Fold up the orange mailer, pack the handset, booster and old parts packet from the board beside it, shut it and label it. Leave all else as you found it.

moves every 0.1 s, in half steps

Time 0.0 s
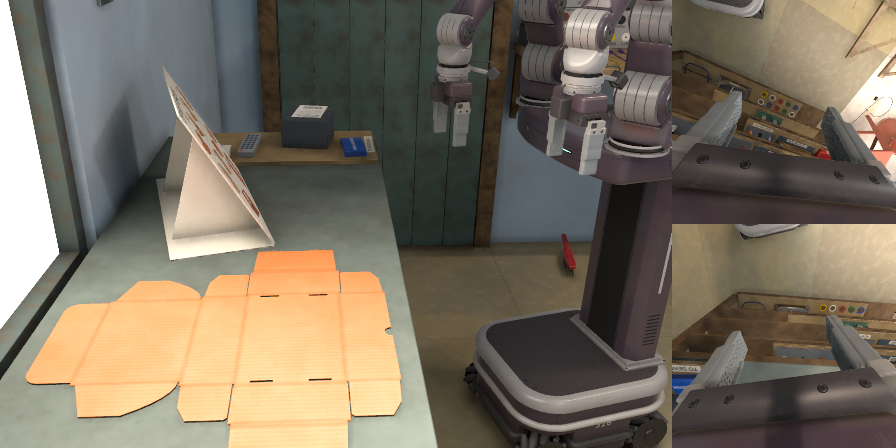C526 R562619611500600499528500404094e603527654 L605608537500600500527500404094e646516581

R501498502 L501498502
E491502
E467508
E434516
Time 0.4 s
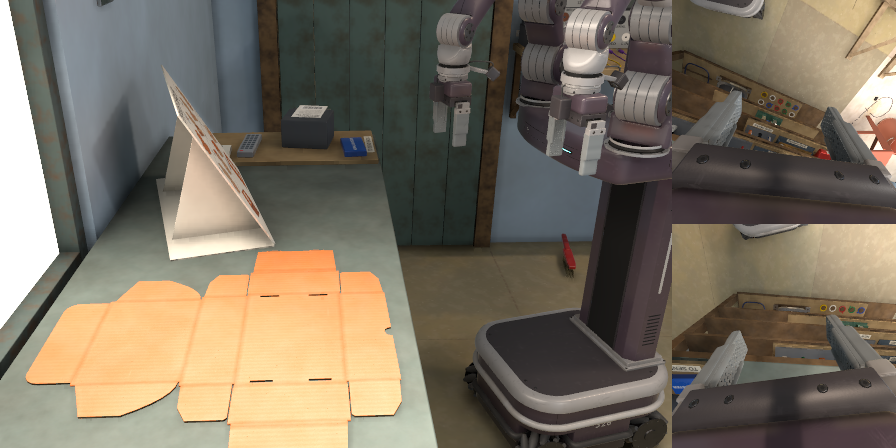C526 R562619611500600500528500404094e603527654 L605608537500600500527500404094e646516581

E402524
E379530
E370532
E376530
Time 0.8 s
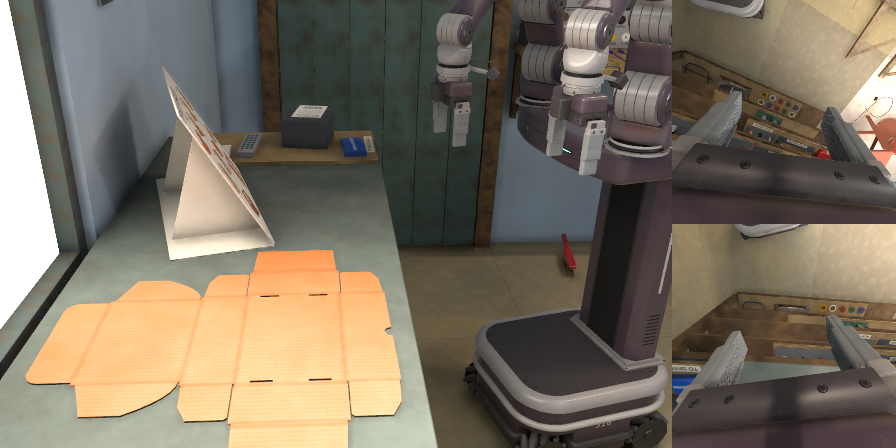C526 R562619611500600499528500404094e603527654 L605608537500600500527500404094e646516581

E398525
E431517
hold
hold
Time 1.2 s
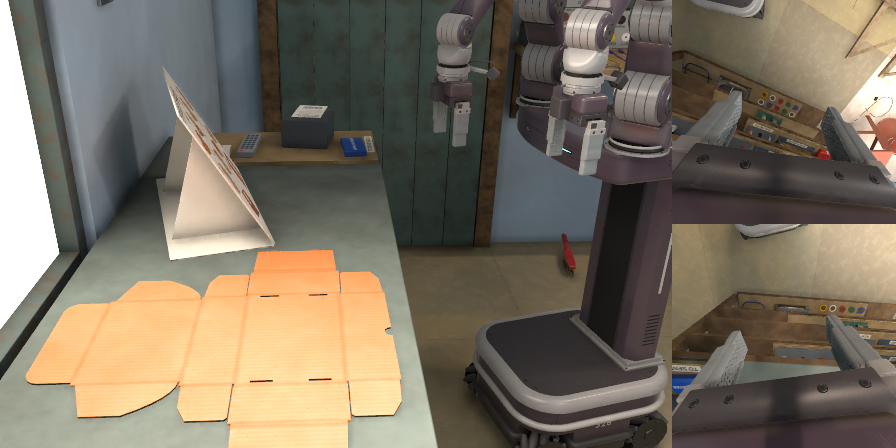C526 R562619611500600499528500404094e603527654 L605608537500600500527500404094e646516581

hold
hold
hold
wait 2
B502502499
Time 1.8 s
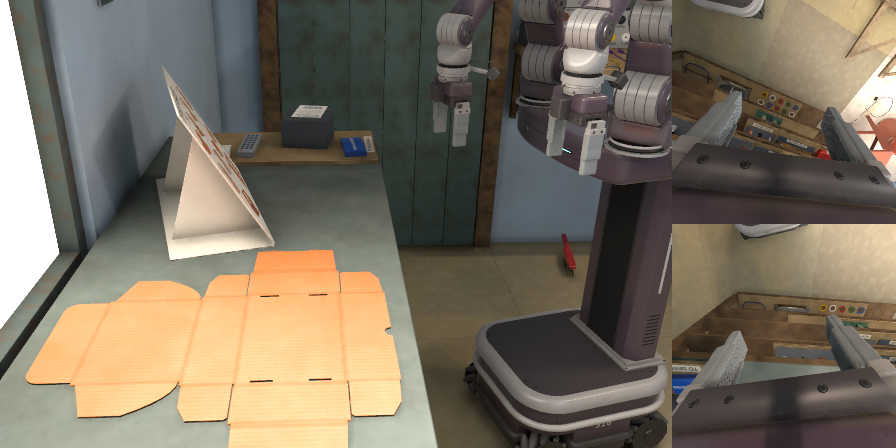C526 R562619611500600499528500404094e603527654 L605608537500600500527500404094e646516581

B507509496
B514517492
B521525488
B527533485
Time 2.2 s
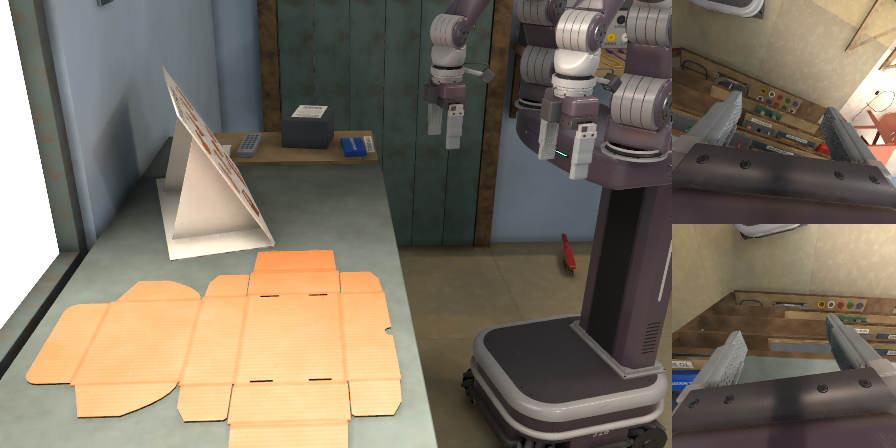C526 R557619604500600499525499403094e599527647 L598607529500600500524500403094e641516573

B532539483
L500500498 B536544480
B539547478
B541549477
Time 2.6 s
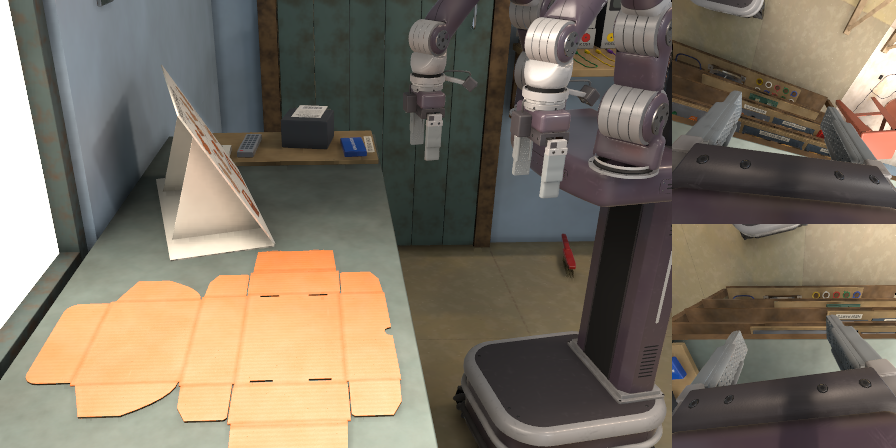C526 R544619586500600499519500402094e590527629 L580608509500600500518500402094e627516552

B542550477
B541550478
B539548478
B536543480
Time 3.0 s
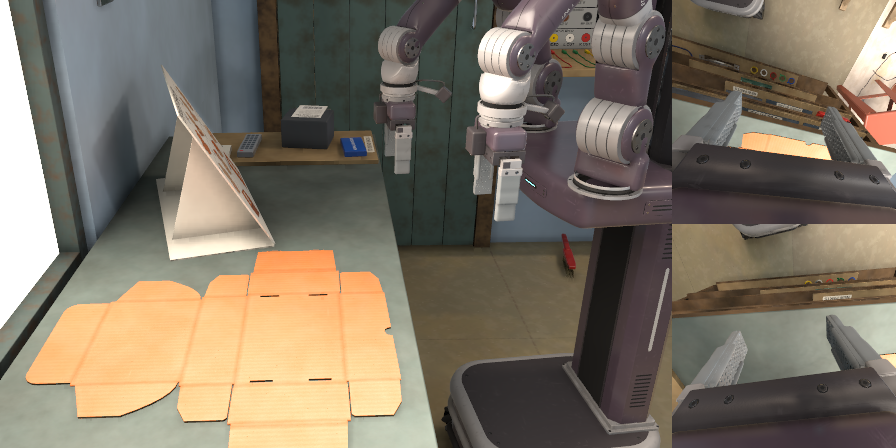C526 R528619568500600500512500401094e577527607 L559608489500600500511500401094e609516528

B532539482
B527533485
R504498504 B521526488
B515518492
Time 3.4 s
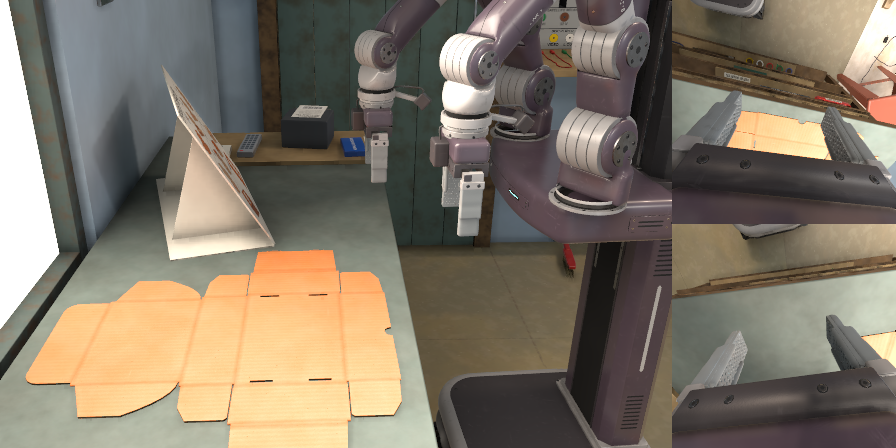C526 R519619559500600500508500400094e568527594 L547608478500600500507500400094e596516514

B508509496
B503505499
B504510500
B508521500
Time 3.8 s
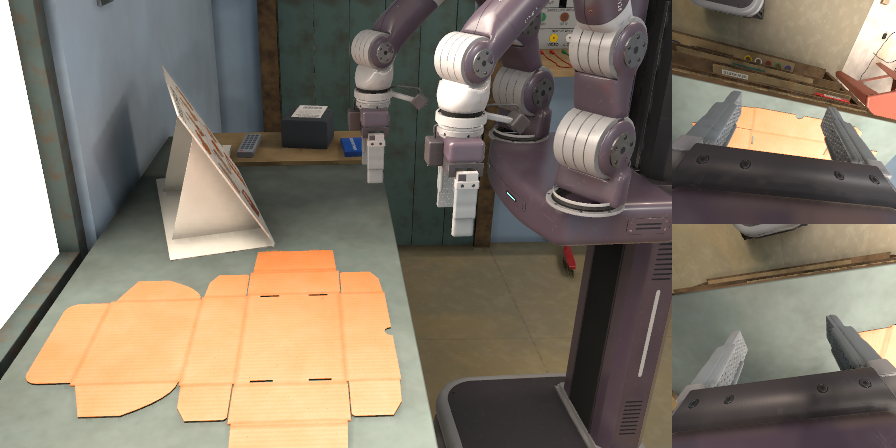C526 R517619556499600499507499400094e566527590 L544607475500600500506500400094e593516509

B513532500
B518542500
B521549500
B523553500
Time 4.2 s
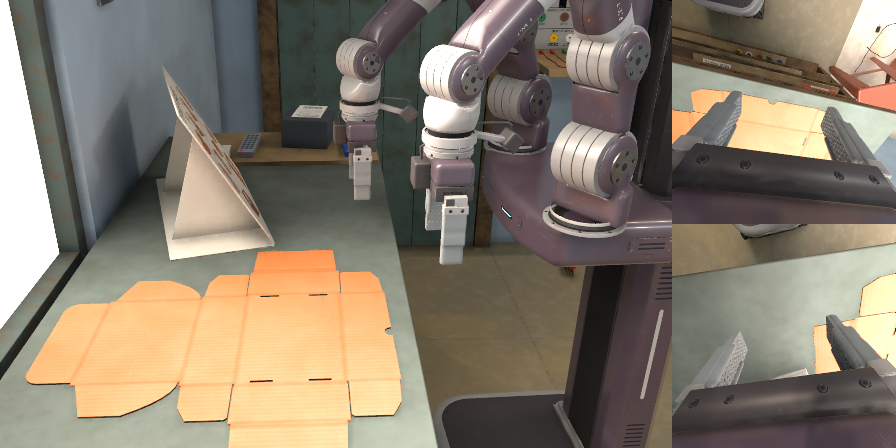C526 R510619535500600499507499400094e559527572 L537608454500600500507500400094e587516491

B525557500
B525558501
B524557501
B523553500
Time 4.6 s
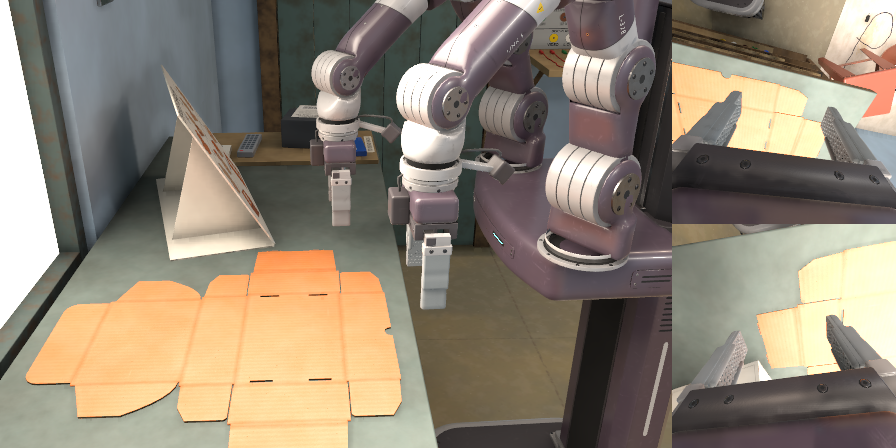C526 R502619511500600500507500400094e550527545 L529608430500600500507500400094e578516465

B520548500
B517541500
B513531500
B509521500
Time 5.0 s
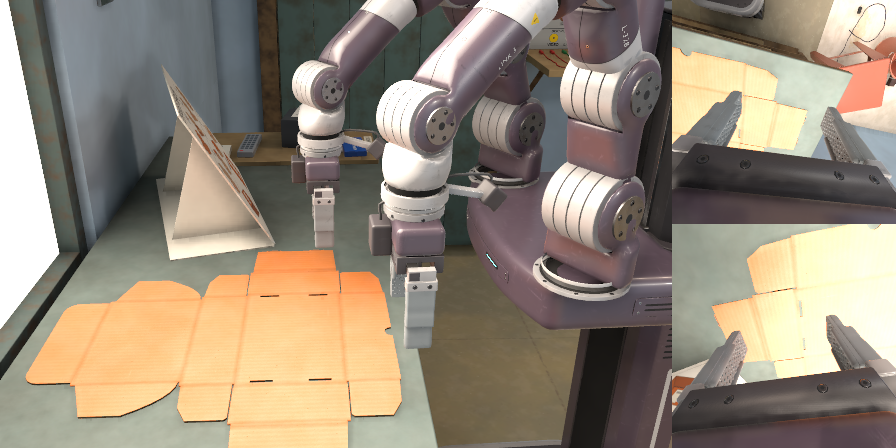C526 R495619492500600500507500400094e544527527 L522608411500600500507500400094e572516446

B505510500
hold
hold
hold
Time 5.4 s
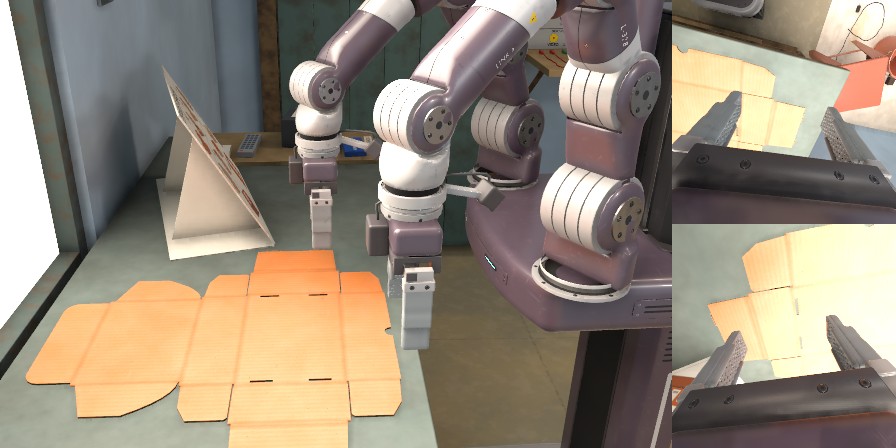C526 R495619490500600499507499400094e543527524 L522607410500600500507500400094e571516444

hold
hold
hold
hold
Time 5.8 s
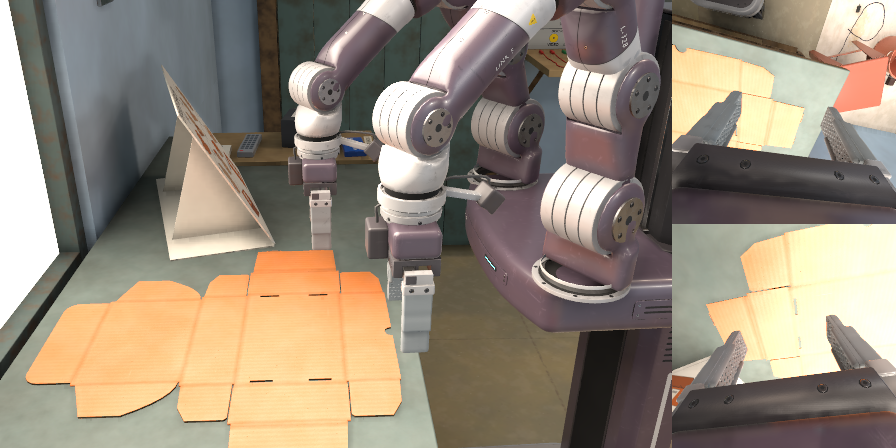C526 R494619490500600500507500400094e543527524 L521608409500600500507500400094e570516443

hold
R502494502 L502494502
R502486502e500488500 L502486502e500488500
R502474502e498474500 L502474502e498474500
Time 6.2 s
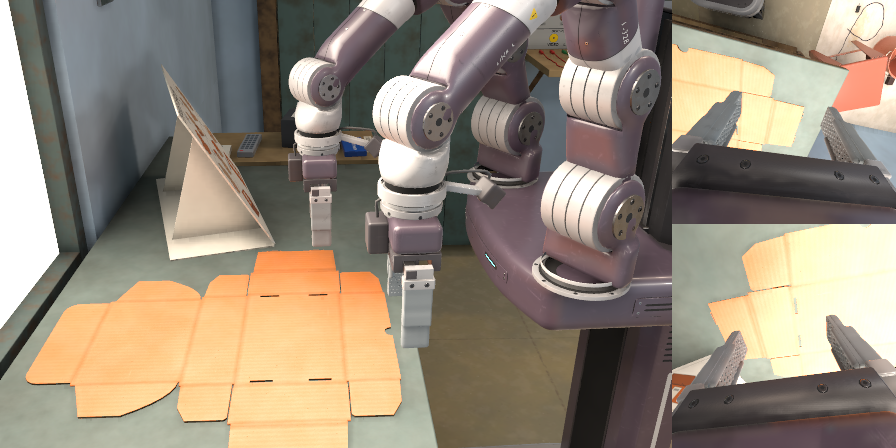C526 R494617490500600500507500400094e543526524 L521606409500600500507500400094e571515444

R502464502e498464498 L502464502e498464498
R502456502e500460500 L502456502e500460500
R502448502e504458502 L502448502e504458502
R502450502e502458502 L502448502e504460502
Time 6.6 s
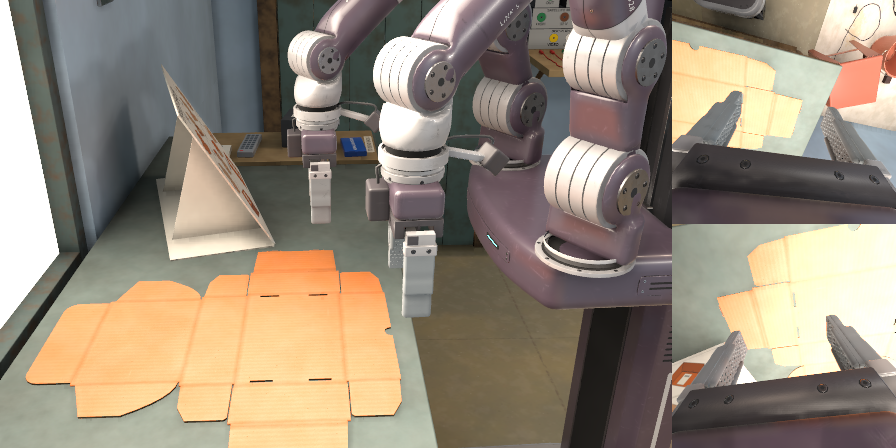C526 R494607490499600499507499400094e544517524 L521596409500600500507500400094e571507444

R502456502e500460500 L502454502e502460500
R502460502e500460500 L502460502e500460500
R502462502e500462498 L502462502e498460498
R502460502e500460500 L502460502e498460500
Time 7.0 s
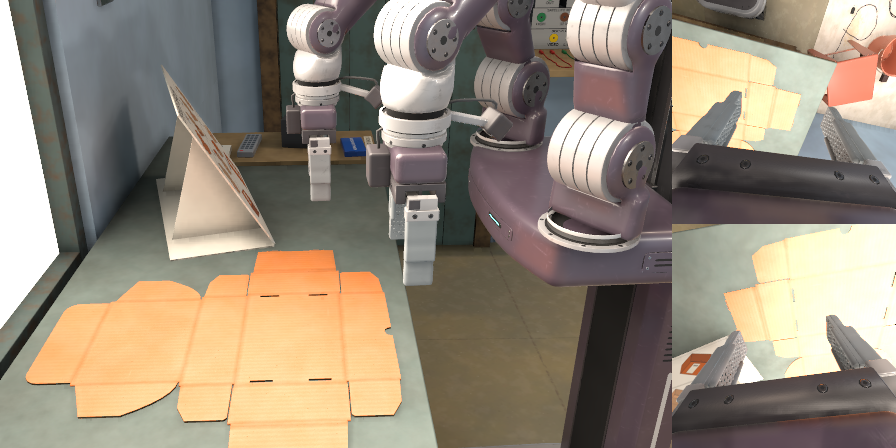C526 R494599490500600500507500400094e544508524 L521588409500600500507500400094e571498444

R502458502e500460500 L502458502e500460500
R502460502e500460500 L502458502e500460500
R502458502e500460500 L502458502e500460500
R502458502e500460500 L502458502e500460500
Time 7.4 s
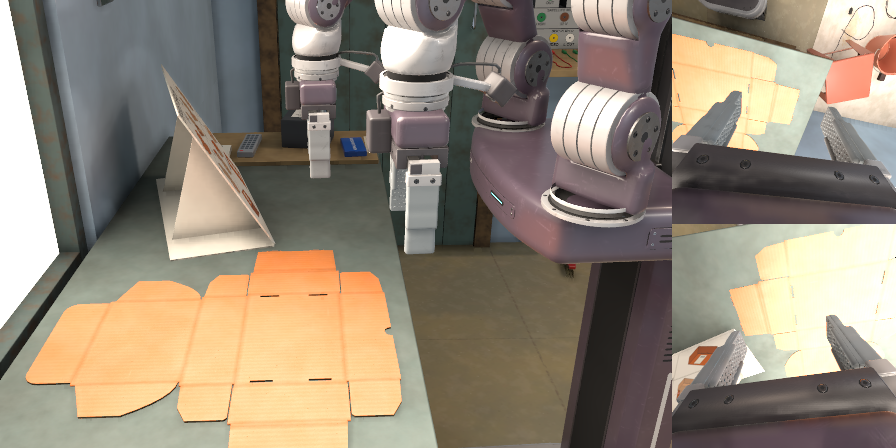C526 R494590490500600500507500400094e544499524 L521579409500600500507500400094e571489444

R502458502e500460500 L502458502e500460500
R502460502e500460500 L502460502e500462500
R502460502e500460500 L502458502e500460500
R504460502e500460500 L502458502e500460500
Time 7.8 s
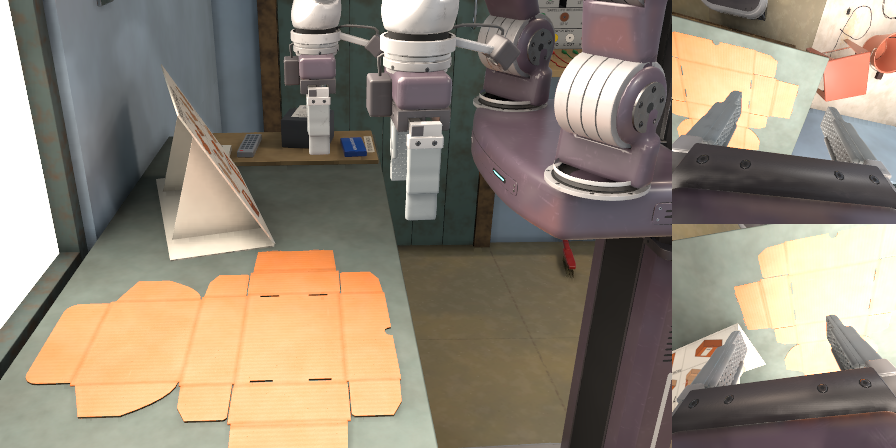C526 R494580490500600500507500400094e544490524 L521569409500600500507500400094e571480444

R502460502e500460500 L502460502e498460500
R502458502e500460500 L502458502e500460500
R502462502e498462498 L504462502e498460498
R502472502e496466496 L504472502e496462496
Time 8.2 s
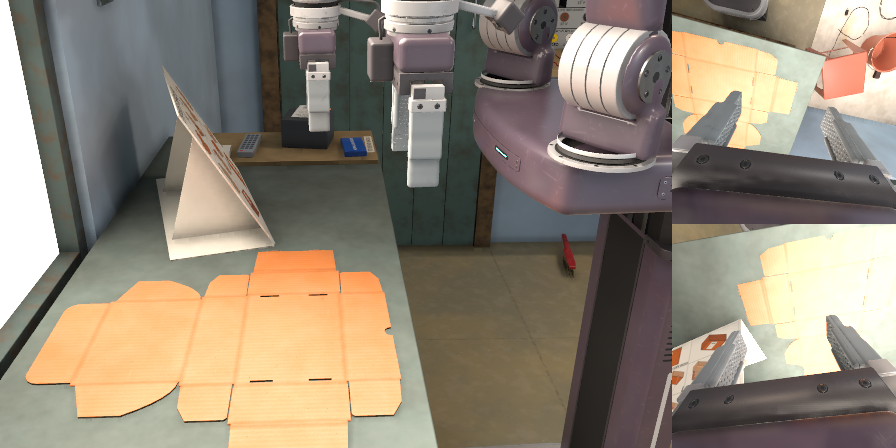C526 R494572490500600500507500400094e543482524 L522561409500600500507500400094e571471444

R502484502e496478498 L502484502e496476498
hold
hold
hold
hold
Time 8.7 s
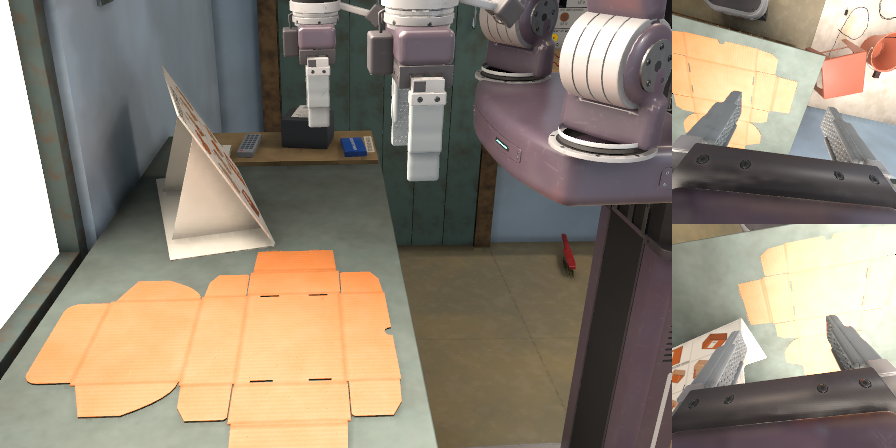C526 R494571490500600500507500400094e543479524 L521560409500600500507500400094e570468443

hold
R512536478500472502500 L476542518510502502486
R522578454500444502500 L450586536520504504472
R524594442502436502500 L438604540524504502500
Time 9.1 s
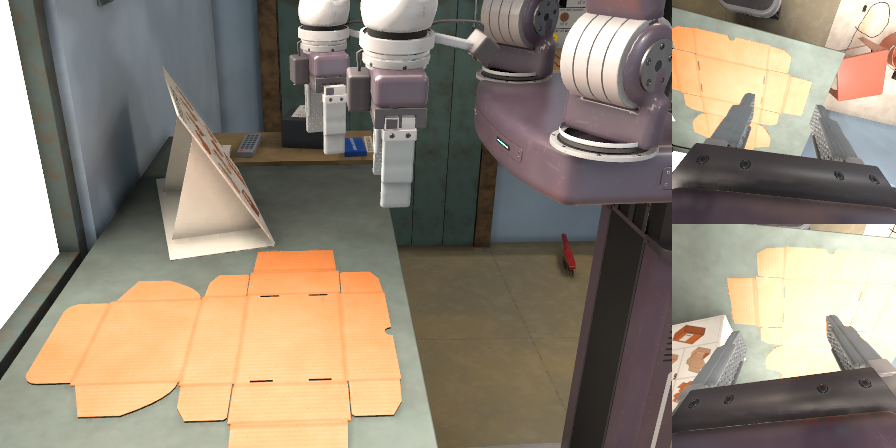C526 R497582483499600500533500406094e541482519 L514572414499600510505510401066e563471439

R522592442500434502500 L438606538524502502485
R524592446500434502500 L440604540524502504500
R528592448500436502500 L442602544524502506486
R528592448500436502500 L444602544524500504500
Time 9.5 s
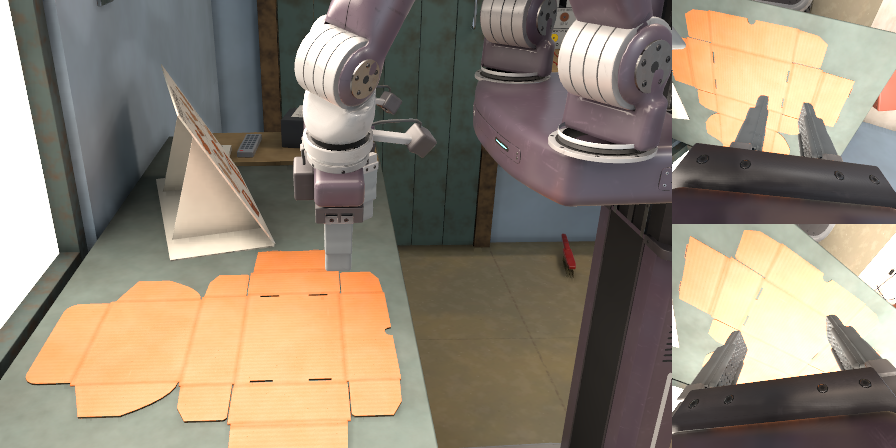C526 R501600472498600501570502428094e537494507 L502592421498597526503526403037e543485429

R526592446500436502500 L442602542524500502486
R526592446500436502500 L440604540524500504500
R526592446500436502500 L440604540524500504486
R526590446500438502500 L440602542524498502500
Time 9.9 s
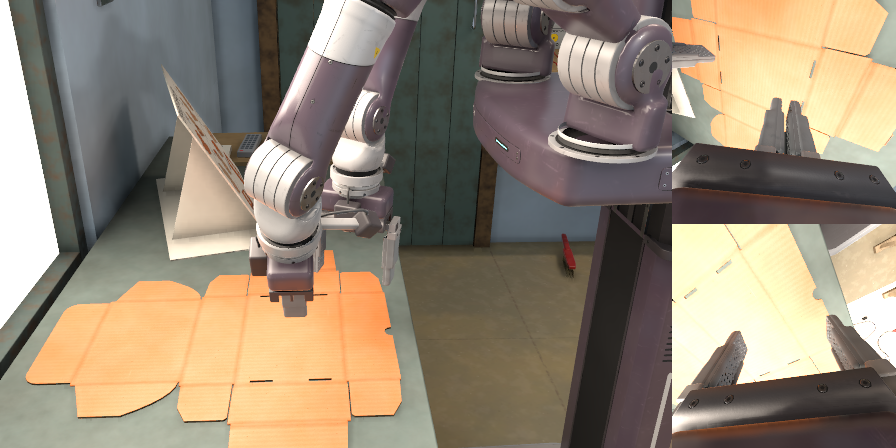C526 R507621460496600501595504469094e536510494 L488616430498590543502543410008e526508423

R524588450500444502500 L442600542522498502492
R518580462500456502500 L450596538520498502500
R514568476498470502500 L462588534516498502500
R508550490498484502500 L480566524508498502500
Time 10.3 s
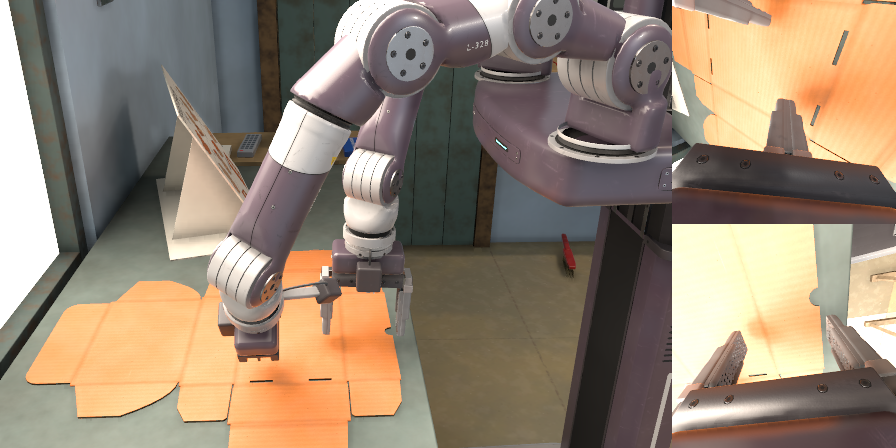C526 R510639451495600500600505502094e537526486 L477637437499583556504556418000e516534422

R504532498 L494542514
R502518500 L500526508
R502512502 L502516504
R502506502 L502508502
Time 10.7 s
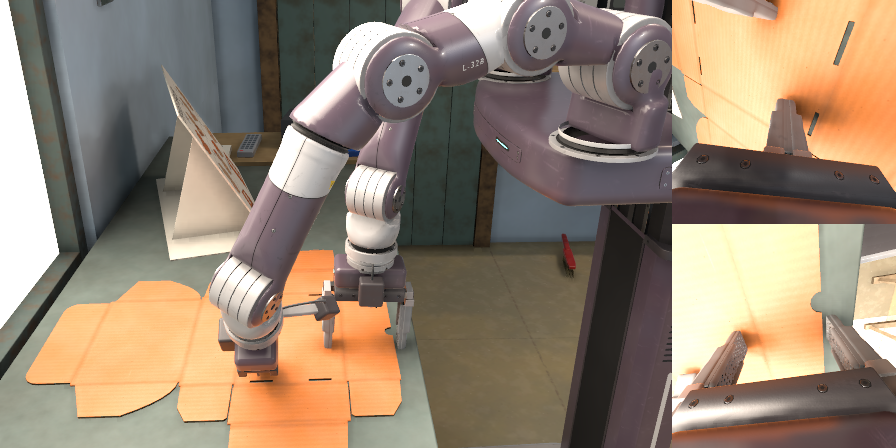C526 R511644450495600500600505505094e536531485 L476643439498582557503557418000e515541422

hold
hold
R504500500 L512510502
R508498498 L524512504
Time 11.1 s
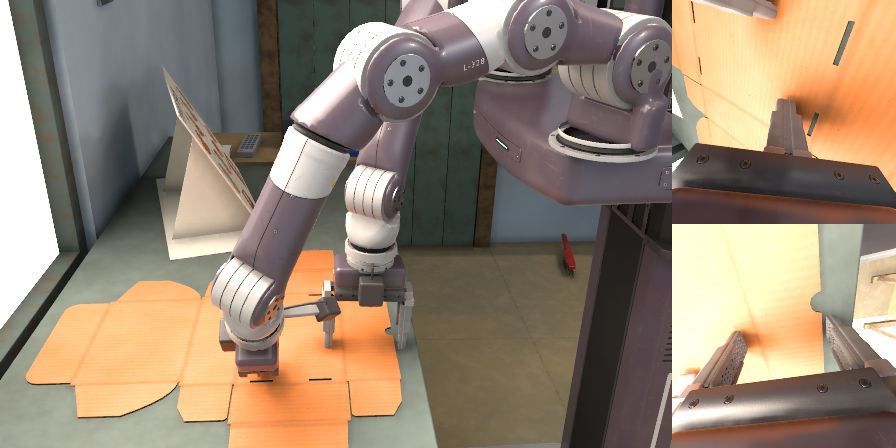C526 R511644450495600500600505505094e536531485 L476643439497582557503557418000e515541422

R508496498 L534512504
L540512506
R500498502 L534514506
R494496500 L528516508
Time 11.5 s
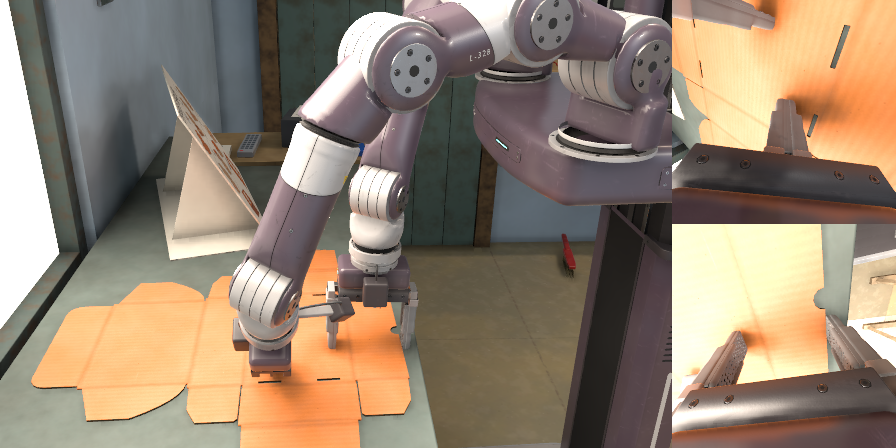C526 R512644450495600500600505505094e537531484 L479643439495582557502557418000e517538421

R490492500
R490484498
R488474498
R484468498 L520512508
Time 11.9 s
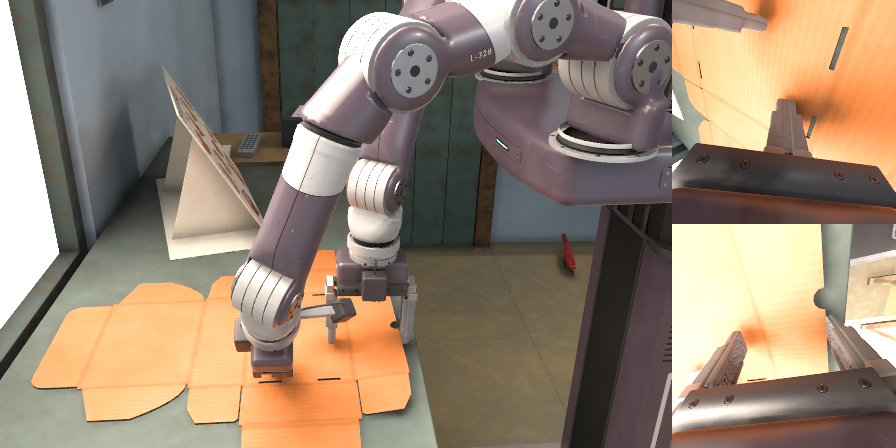C526 R512641450496600500600504505094e537529485 L480643439495582557503557418000e517538421

R478460498
R470456496496502504500
R460454496490502504500
R450456496484502504481
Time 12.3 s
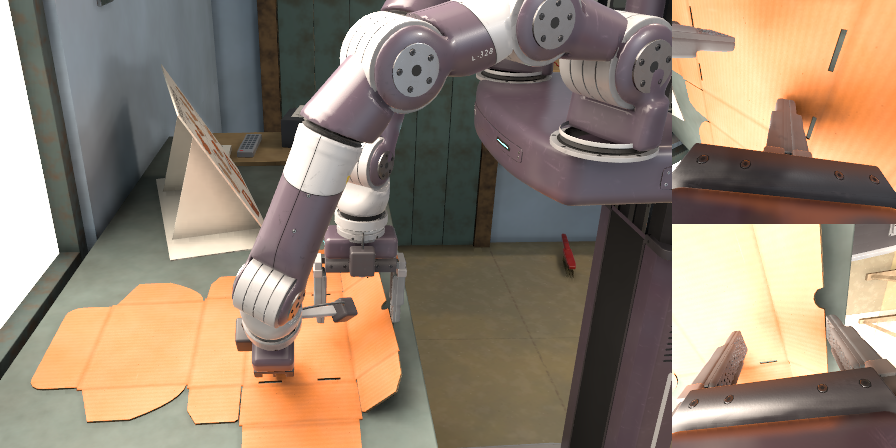C526 R507632450497600496600503505089e535523488 L480643439495582557503557418000e517538421

R450466496478502508500
R460478500476500510475
R470484500476500510500
R474492500476500510480
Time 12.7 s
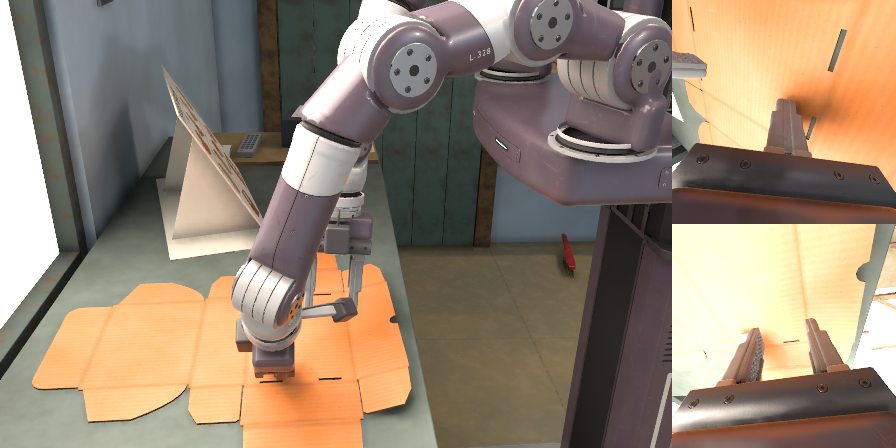C526 R498628449491597478599510504035e531518494 L481644439496582557503557418000e517538421

R474506500478500510500
R472518502478500508492
R474524502482500506500
R478524502486500506500
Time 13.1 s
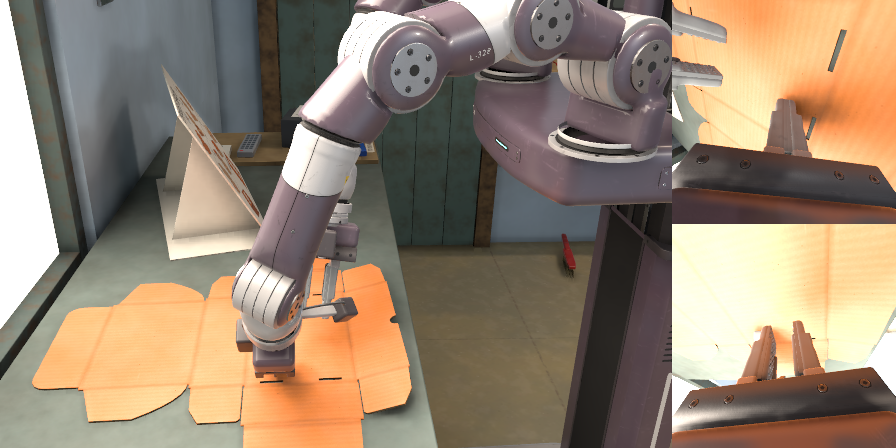C526 R492632449486593465599515502022e529523499 L481644439496582557503557418000e517538421

R484522500
R488518502496500500500
R494510502
hold
